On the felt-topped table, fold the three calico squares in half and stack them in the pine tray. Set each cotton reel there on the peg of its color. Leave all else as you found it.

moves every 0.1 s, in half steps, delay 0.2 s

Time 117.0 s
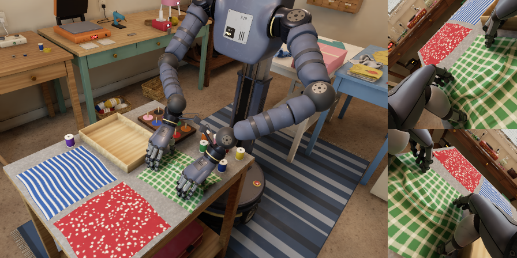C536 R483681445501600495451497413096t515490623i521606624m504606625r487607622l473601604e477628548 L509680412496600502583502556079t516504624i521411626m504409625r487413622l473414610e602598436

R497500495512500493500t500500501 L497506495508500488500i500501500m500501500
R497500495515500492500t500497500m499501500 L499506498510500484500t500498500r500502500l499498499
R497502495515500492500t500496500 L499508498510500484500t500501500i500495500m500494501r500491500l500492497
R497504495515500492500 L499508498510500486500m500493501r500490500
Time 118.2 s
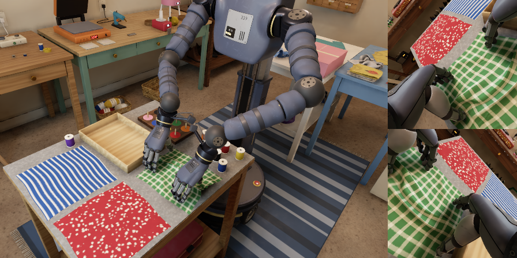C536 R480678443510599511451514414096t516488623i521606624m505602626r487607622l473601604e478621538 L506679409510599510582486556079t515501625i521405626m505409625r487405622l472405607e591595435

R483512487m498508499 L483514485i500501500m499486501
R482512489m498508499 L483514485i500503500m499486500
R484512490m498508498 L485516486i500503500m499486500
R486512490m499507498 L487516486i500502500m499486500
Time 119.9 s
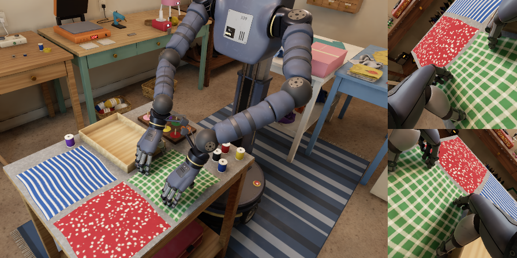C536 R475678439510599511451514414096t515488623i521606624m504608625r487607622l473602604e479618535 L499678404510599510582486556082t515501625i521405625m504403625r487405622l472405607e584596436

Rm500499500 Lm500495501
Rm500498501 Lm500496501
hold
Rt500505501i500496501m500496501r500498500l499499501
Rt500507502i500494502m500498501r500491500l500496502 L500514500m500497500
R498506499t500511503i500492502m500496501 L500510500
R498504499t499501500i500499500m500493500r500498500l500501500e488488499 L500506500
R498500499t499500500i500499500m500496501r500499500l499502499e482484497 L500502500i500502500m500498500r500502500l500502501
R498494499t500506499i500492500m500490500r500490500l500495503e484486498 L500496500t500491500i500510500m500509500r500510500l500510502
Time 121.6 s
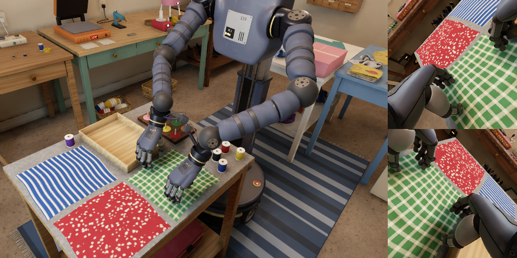C536 R475676439509599509451512414052t515513624i521579625m504581625r487579622l473584609e474615536 L501676405506599508582490557049t515485625i521421625m504420626r488421622l472420609e588595435

R504500501488502505500t501520497i500489499m500495499 L512500509494500509500t500499500
R504500501490502506500t502526495i500486498m500492499 L514502510t500501500
R504502501493502504500t500495500i500504500m500499500 L514504510499500502500
R504504499 L514504510
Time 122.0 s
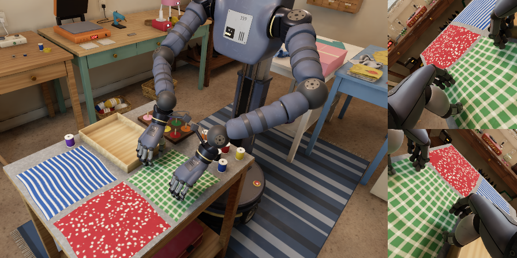C536 R475675439505600501449503414039t515521624i521573625m504578625r488578622l473580609e472617540 L503675406498600503582500558046t515484624i521423625m504422626r488422622l472420609e596595434

R504508499498500501500t499484503 L518506511
R507512498 L516510510
R507516498 L512512508
R504516499 L507514504
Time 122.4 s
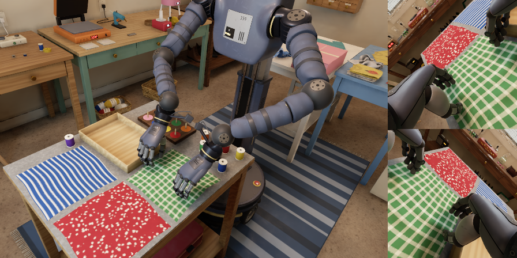C536 R476675439502600497448499414044t515517624i521577625m504577625r488578622l473580609e473619541 L507676409497600503582501558046t515484625i521423625m504422626r488422622l472420609e601596435

R502516501 L504514501
R500514500 L499514502
R498512499 L500514500
R498510499 L500512500
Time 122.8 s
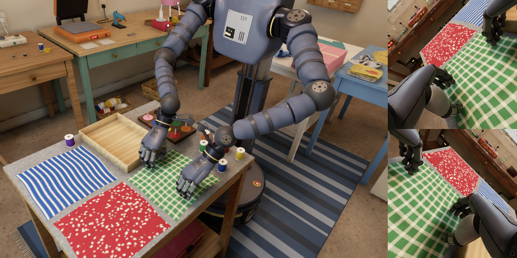C536 R477678439502600497448499414046t515516624i521577625m504577625r488578622l473580609e474620541 L508678410497600503582501558046t515484625i521423625m504422626r488422622l472420609e601597435

R500508500 L500510500
hold
hold
hold
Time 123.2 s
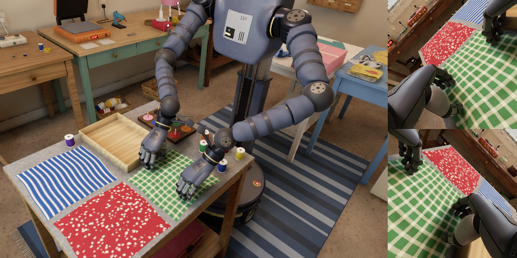C536 R477680439502600497448499414046t515516624i521577625m504577625r488578622l473580609e475620540 L508680410497600503582501558046t515484625i521423625m504422626r488422622l472420609e601598435

hold
R500506500 L499506502498500501500
R500506500498500501500 L499510502497500503500
R500506500 L502510501
R500506500 L502512501t501499500
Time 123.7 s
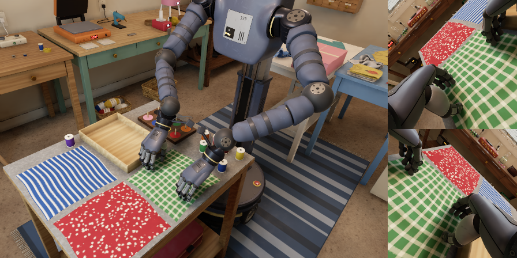C536 R477680439502600497448498414046t515516624i521577625m504577625r488578622l473580609e475620540 L508680410496600502582502558046t514484624i521423625m504422626r488422622l472420609e601598436

R500508500
R500510500t500502500r500495500l500495500 L500514500t501498500m500501500r500505500l500505500
Rt500508499i500497500m500498500r500494500l500494500 Lt501493499i500503499m500502499r500507500l500507500
R498512499t501516497i500493499m500496499 Lt501495500i500504500m500504500r500503500l500503500
Rt502526494i500487498m500493499l500497500 L500514500499500502500t501491499i500504500m500502500r500503500l500503500
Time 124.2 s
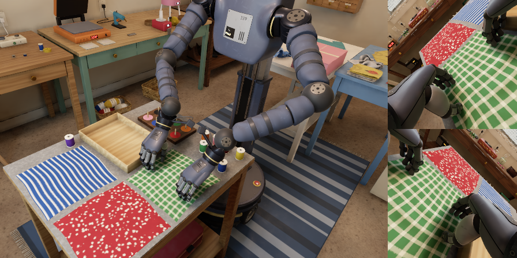C536 R477680439502600496448497414045t515517624i521577625m504577625r488577622l473579609e475621541 L508680410496600502582503558046t514484624i521423625m504423626r488423622l472421609e601599436

Rt503534489i499483496m500490498r500497500l500497500 Lt501499500i500499500r500501500l501500500
Rt502523492i499486497m500491498r500496500l499496500 Lt501495500i500502500m500501500r500504500l500504500
Rt500507498i500493499m500493499r500494500l499494500 L501512498t502484498i500507499m500504499
R501508498498500499500t499494504i500499501m500497501r500493500l500493500 Lt501499500i500504500m500505500r500502500l500502500
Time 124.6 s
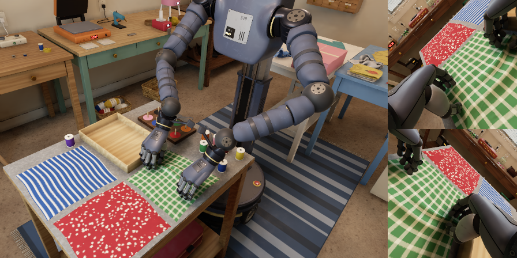C536 R477681439502600496448497414010t517542619i521564623m504570624r488571622l473573609e475621541 L508680410495600502582503558042t514483624i521427625m504426625r488428622l472426609e601599436

R499510498t499491505i500500501r500494500l500494500 L501512498498500501500i500504500m500505500r500502500l500502500
Rt499490505i500501501r500495500l500495500 Lm500504501
Rm500500501r500496500l499496500 L500512500499500502500t501486498i500505499m500502499r500503500l500503500
R499512502500502500500t500495502m500500502l499497500 L502512501499500502500t503470492i500512496m500505497r500503500l500503500
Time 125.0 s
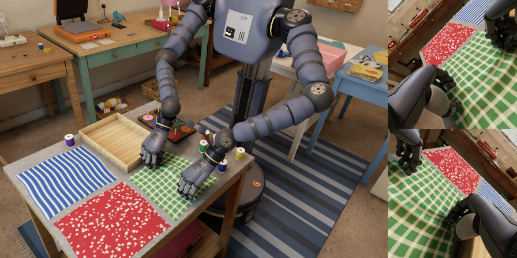C536 R477681439501600495449496414003t516544620i520560623m504564623r488564622l473566609e475621541 L508680410495600501582503558034t515480624i521431625m504430625r488431622l472429610e601599436

Rt500498501i500500501m500499501 L502514501t505458484i499518494m500508496
R499512502500500500500t500502500i500498500m500498501r500499500l499498500 Lt504468486i499516495m500509497r500503500l500503500
Rr500499500 L498508499499500502500t502485493i500511497m500508499r500505500l500505500
Rt500501500r500498500l500498500 L500508500t502490496m500507499r500505500l501506500
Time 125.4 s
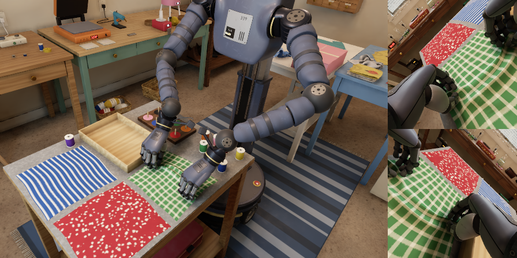C536 R477681439501600494448495415007t516540622i521560624m504562624r488560622l473562609e475621541 L508681410494600501582504558000t517454617i520444621m504436623r488435622l472433610e602600436

Rt500498501i500500501 L502510501t501492497m500504500r500506500l501506500
R499504498500500500500t500497501 L498504499500500500500t498519508i500493503m500494504r500498500l500498500
Rr500499500l500499500 L498504499i499492503r500496500
Rt500499501m500498501r500498500l500498500 Lt499518507i499491503
